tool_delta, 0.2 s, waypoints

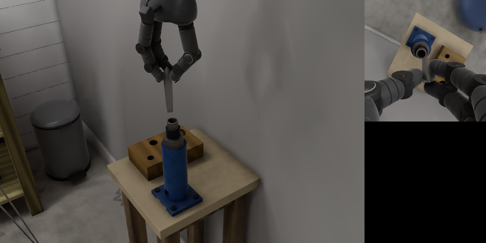R -37 370 726, -4 100 3, -85 -4 52, 3, tips 0 -14 176, 15 14 178, -15 9 178. Camera 1459, -2 56 83, 100 3 0

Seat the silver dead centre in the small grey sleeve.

R506490500501501500497t500509496i500491497m500495498
